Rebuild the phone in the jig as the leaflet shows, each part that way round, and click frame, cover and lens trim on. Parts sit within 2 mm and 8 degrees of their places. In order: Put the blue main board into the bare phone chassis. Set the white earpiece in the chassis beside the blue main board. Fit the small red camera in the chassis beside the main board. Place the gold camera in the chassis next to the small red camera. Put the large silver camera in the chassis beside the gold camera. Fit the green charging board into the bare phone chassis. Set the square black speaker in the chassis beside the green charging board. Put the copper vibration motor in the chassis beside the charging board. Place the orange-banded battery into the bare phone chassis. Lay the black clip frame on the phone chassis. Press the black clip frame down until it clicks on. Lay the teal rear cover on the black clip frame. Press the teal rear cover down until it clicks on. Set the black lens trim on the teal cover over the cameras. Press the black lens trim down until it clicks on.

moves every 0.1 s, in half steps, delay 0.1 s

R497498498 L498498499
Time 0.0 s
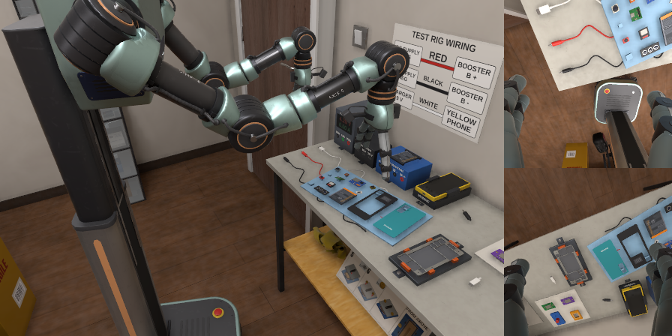C533 R564618437500600500490500599126t500425646i512574647m488574647e489583423 L535631548500600500510500401126t500575645i512426647m488426647e460598538

B501499503
B502498510
B504496519
B506494530
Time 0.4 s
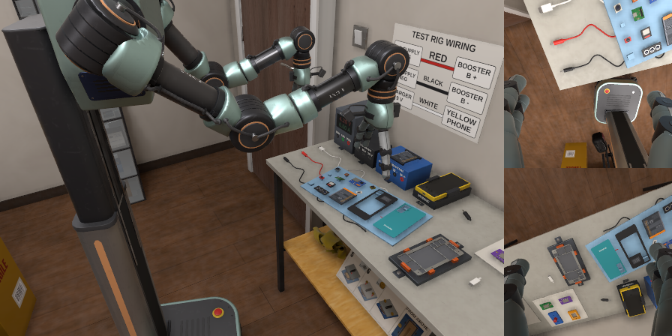C533 R564618440500600500488500599126t500425646i512574647m488574647e490583423 L534631550500600500512500401126t500575645i512426647m488426647e460598538

B508492540
B510490549
B512488557
R498498499 B514487566
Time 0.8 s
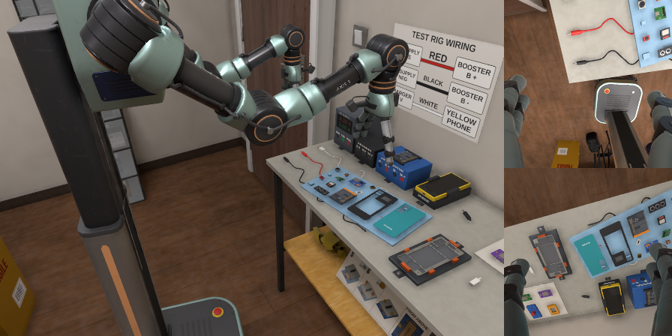C533 R569618453500600500478500598126t500425646i512574647m488574647e496583429 L528632559500600500522500402126t500575645i512426647m488426647e454598541

B515486571
B516485577
B517484581
B517484583
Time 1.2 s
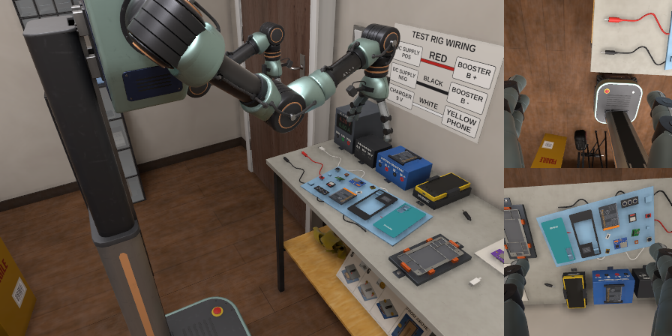C533 R574618484500600500457500590126t500425646i512574647m488574647e507583442 L509632578500600500543500410126t500575645i512426647m488426647e444598543

B518484584
B518484584
B518483586
B517484582
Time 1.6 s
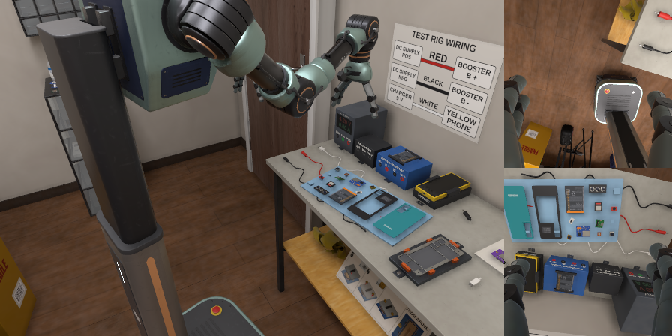C533 R571618517500600500436500577126t500425646i512574647m488574647e516583461 L486631593500600500564500423126t500575645i512426647m488426647e430598543

B517485579
B516486573
B514486568
B512488560
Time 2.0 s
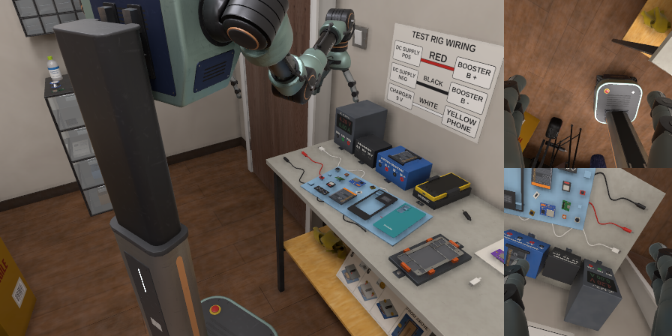C533 R561618546500600500421500561126t500425646i512574647m488574647e520583480 L462632602500600500579500439126t500575645i512426647m488426647e418598541

B511489553
B509491545
B507493535
B505495526
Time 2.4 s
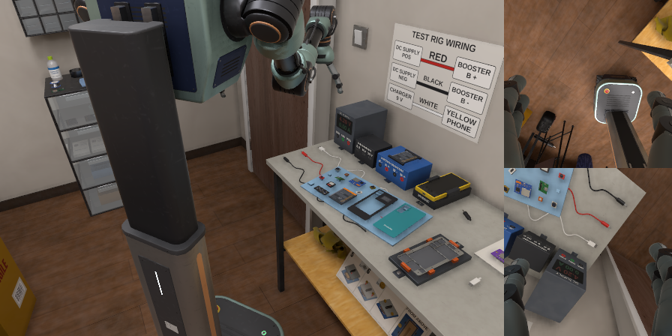C533 R552618563500600500413500549126t500425646i512574647m488574647e521583493 L445632604500600500587500451126t500575645i512426647m488426647e410598537

B503497514
hold
hold
hold
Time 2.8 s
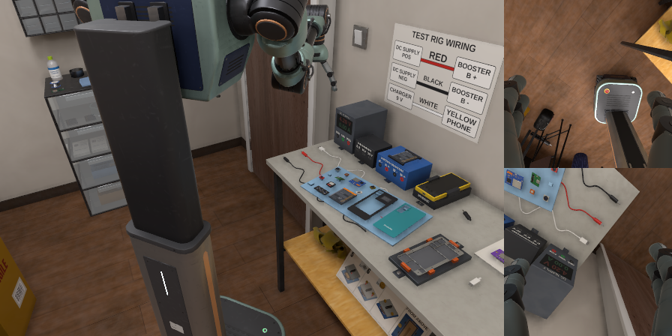C533 R549618568500600500411500546126t500425646i512574647m488574647e520583497 L441632604500600500589500454126t500575645i512426647m488426647e408598536

hold
hold
hold
hold
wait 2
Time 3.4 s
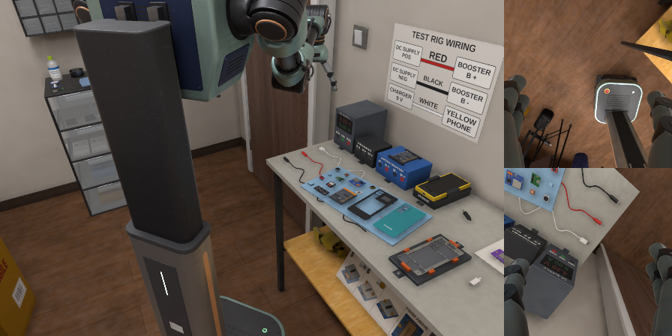C533 R549618568500600500411500546126t500425646i512574647m488574647e520583497 L441632604500600500589500454126t500575645i512426647m488426647e408598536

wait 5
R502500494t500502500i500498500m500498500
R505504489500502500500t500511500i500489500m500489500
R511510481500504500500t500512500i500488500m500488500
R514514476500506500500t500510499i500489499m500489499
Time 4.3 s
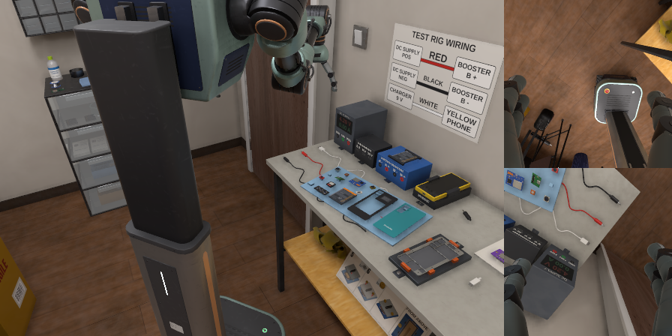C533 R549619567500600500411500546123t500429646i512569647m488569647e520584496 L441632604500600500589500454126t500575645i512426647m488426647e408598536

R517522468500508500500t500507499i500490499m500490499
R519526465500510500500t500506500i500489500m500489500
R524534461500510500500t500506500i500488500m500488500
R525536459500510500500t500506500i500488497m500488497
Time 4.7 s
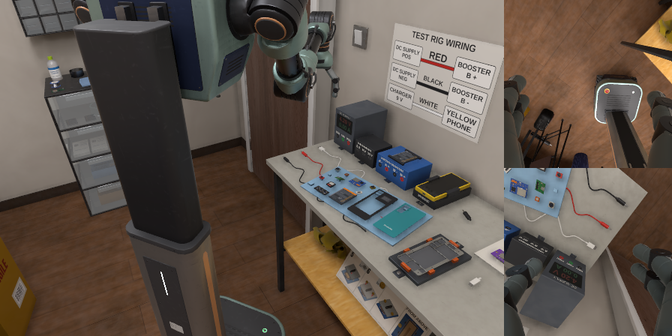C533 R552623561500600500414500551096t500441645i512554646m488554646e522588492 L441632604500600500589500454126t500575645i512426647m488426647e408598536

R526540457500510500500t500508500i500488493m500488493
R526546457500512500500t500508500i500487486m500487486
R526550457500512500500t500509498i500488487m500488487
R523554458500510500500t500509495i500489492m500489492
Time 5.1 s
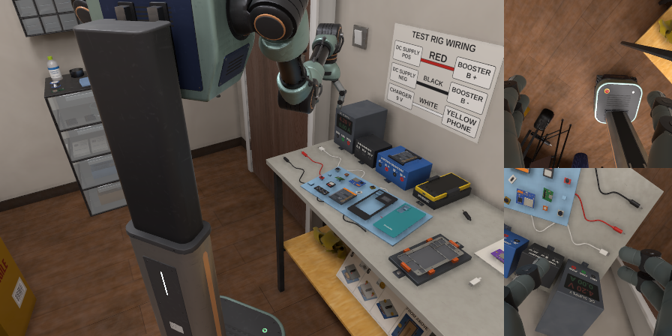C533 R558632553500600500418500557070t500450646i512537639m488537639e524594484 L441632604500600500589500454126t500575645i512426647m488426647e408598536

R525554459500510500500t500509491i500497497m500497497
R526558457500512500500t500511487i500496499m500496499
R525558459503512499500t500511489
R525562459501510498500t500509493i500498500m500498500
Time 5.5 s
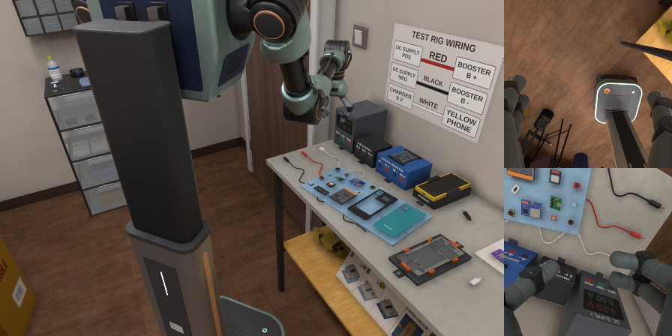C533 R562642546500600499422500563050t500461639i512529631m488529631e527599475 L441632604500600500589500454126t500575645i512426647m488426647e408598536

R525560459500510500500t500503502i500496499m500496499
R523560458500510500500t500494504i500499500m500499500
R525560459500512500500t500499499i500501500m500501500
R523562458500512500500t500502496
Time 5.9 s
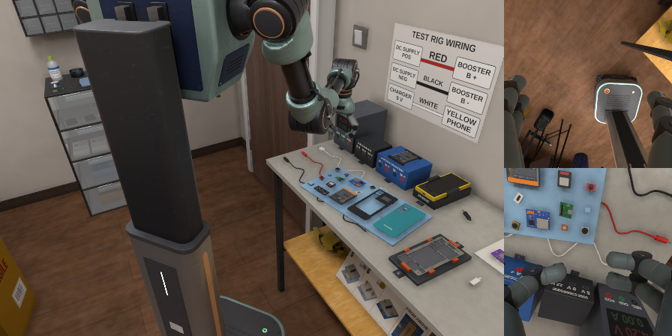C533 R568656537500600500428500569039t500469633i512525630m488525630e530602467 L441632604500600500589500454126t500575645i512426647m488426647e408598536

R525556459501510498500t500504497i500501500m500501500
R524554456501510498500t500503499
R525550459502510501500
R524546461502510501500
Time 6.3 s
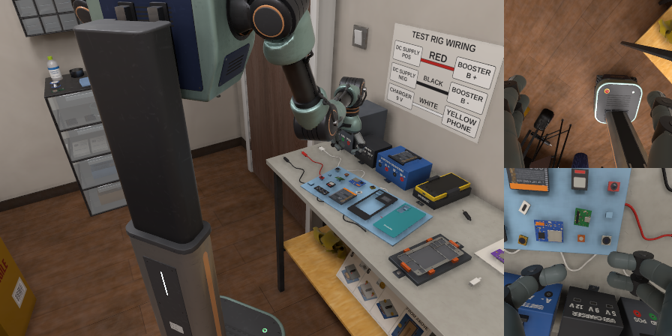C533 R573668530500600500433501574039t500471629i512526630m488526630e533604460 L441632604500600500589500454126t500575645i512426647m488426647e408598536

R523542462500510500500t500501500
R522538464501510498500
R516534470501508498500
R514530476500506500500
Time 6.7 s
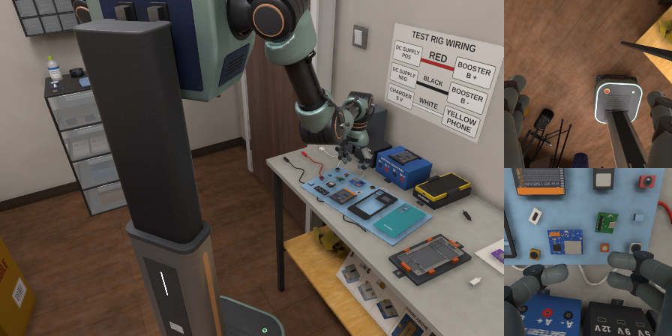C533 R578678521500600500439500580037t500472629i512526630m488526630e536604455 L441632604500600500589500454126t500575645i512426647m488426647e408598536

R508524484500504500500
R504518491
R501510496
R499506497
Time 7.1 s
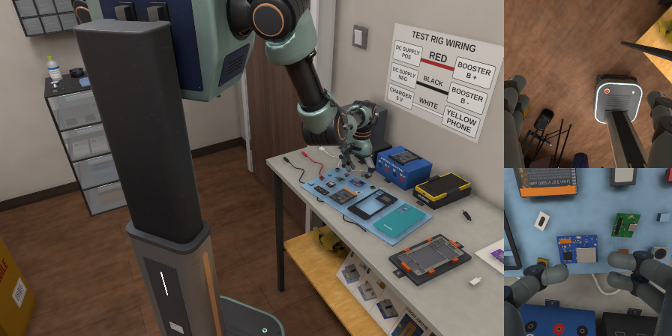C533 R580684517500600500442500582037t500472629i512526630m488526630e537604454 L441631604500600500589500454126t500575645i512426647m488426647e408598536

hold
hold
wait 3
R497496498
hold
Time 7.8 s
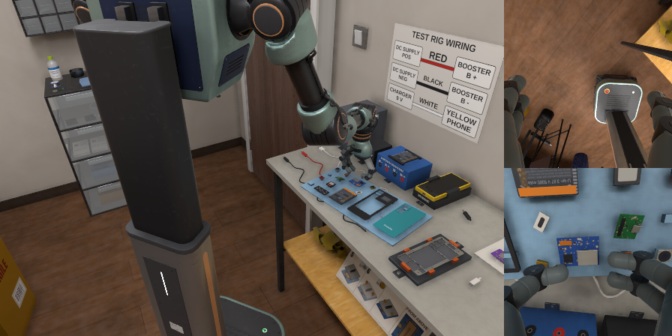C533 R580685517500600500442500581037t500472629i512526630m488526630e537604454 L441631604500600500589500454126t500575645i512426647m488426647e408598536

hold
hold
R499512497t500505500i500495500m500495500
R501526498
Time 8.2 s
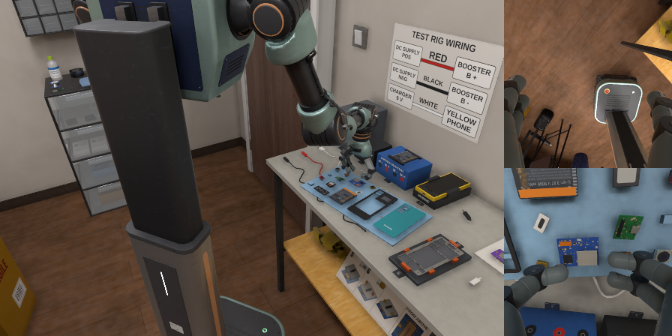C533 R580685517500600500442500581036t500473629i512526630m488526630e537604454 L441631604500600500589500454126t500575645i512426647m488426647e408598536

R500528500i500495500m500495500
R500518500t500503500i500495500m500495500
R498508499i500495500m500495500
Rt500502500i500495500m500495500
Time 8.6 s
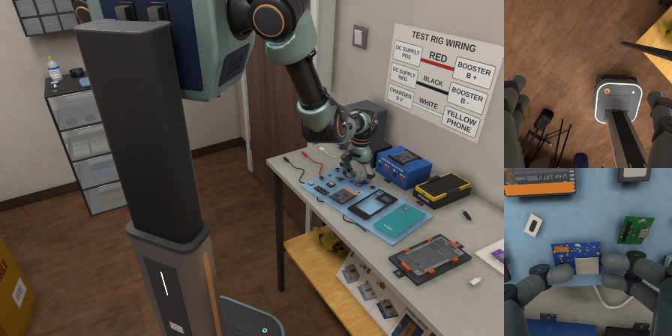C533 R580690517500600500442500581025t500478630i512520630m488520630e537603456 L441632604500600500589500454126t500575645i512426647m488426647e408598536

Rt500503500i500495500m500495500
Rt500504500i500495500m500495500
R499500497t500504500i500495500m500495500
Rt500500499i500499499m500499499
Rt500502498i500498498m500498498
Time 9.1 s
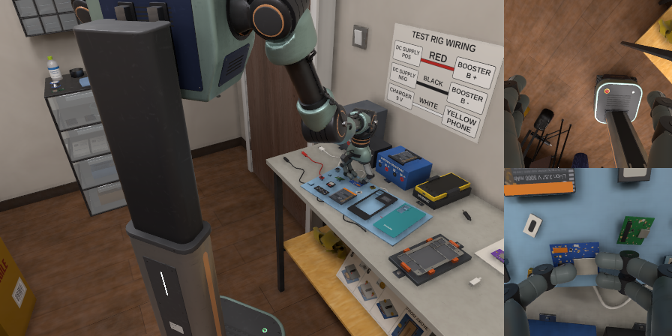C533 R580690517500600500442500581018t500480630i512515631m488515631e537603456 L441631604500600500589500454126t500575645i512426647m488426647e408598536

R499500497t500503498
Rt500504499i500497499m500497499
hold
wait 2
R499494497
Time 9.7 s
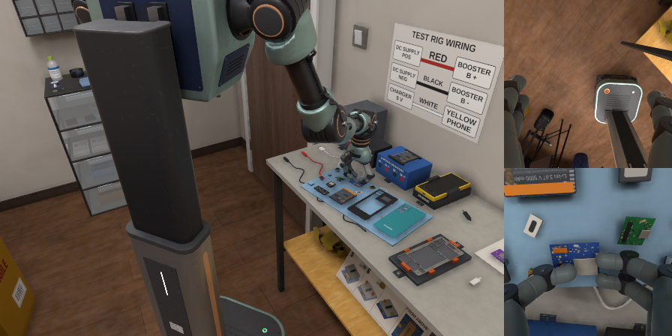C533 R580690517500600500442500581018t500480630i512515631m488515631e537603456 L441631604500600500589500454126t500575645i512426647m488426647e408598536

R499488497
R498480499
R498476499
hold
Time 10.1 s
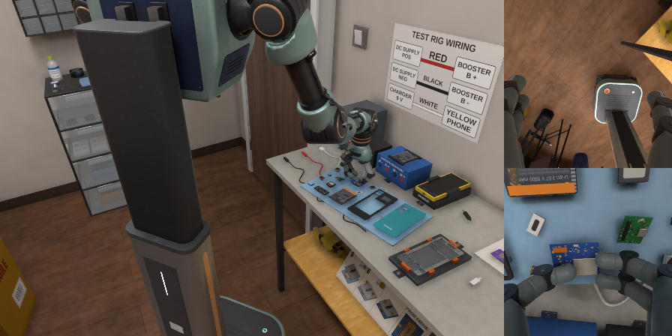C533 R580689517500600500442500581017t500480630i512515631m488515631e537604455 L441632604500600500589500454126t500575645i512426647m488426647e408598536

R499492497
hold
hold
R502492489500502500500
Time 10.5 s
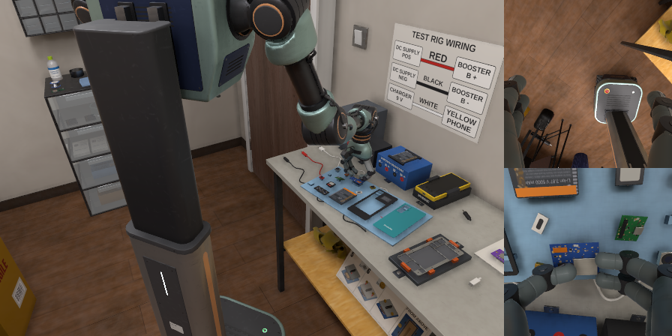C533 R580687517500600500442500581017t500480630i512515631m488515631e537604454 L441631604500600500589500454126t500575645i512426647m488426647e408598536

R507486478
R518480459500502500500
R525478442500504500500
R533480426
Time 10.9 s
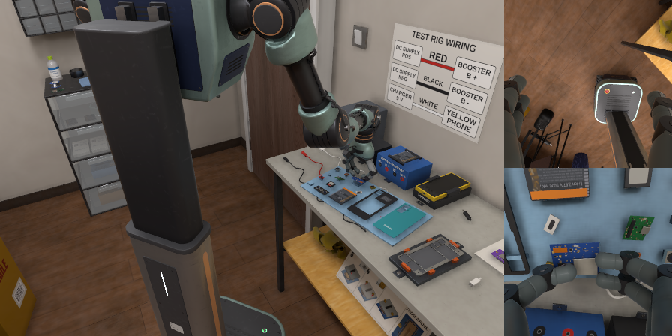C533 R582684513500600500443500582017t500480630i512515631m488515631e538604450 L441632604500600500589500454126t500575645i512426647m488426647e408598536

R536488414500506500500
R544494402500506500500
R545496397500506500500
R546498396500506500500
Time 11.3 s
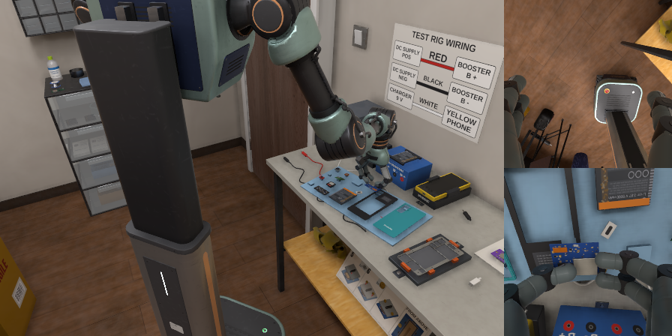C533 R590682496500600500446500584017t500480630i512515631m488515631e544603434 L441631604500600500589500454126t500575645i512426647m488426647e408598536

R545498393500508500500
R545498397502508501500
R547498394502506501500
R547500394500506500500
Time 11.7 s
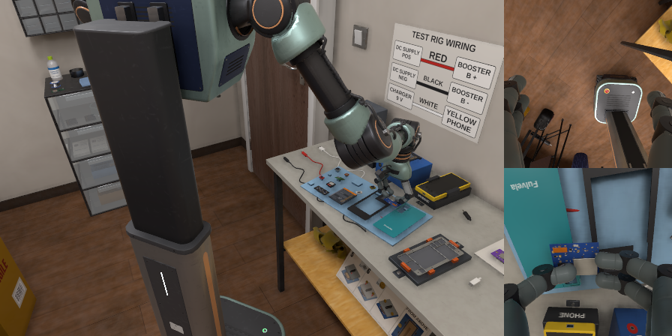C533 R599682475500600500450500587017t500480630i512515631m488515631e551595417 L441631604500600500589500454126t500575645i512426647m488426647e408598536

R545498397500506500500
R545498397500506500500
R546498396500506500500
R541504400500506500500
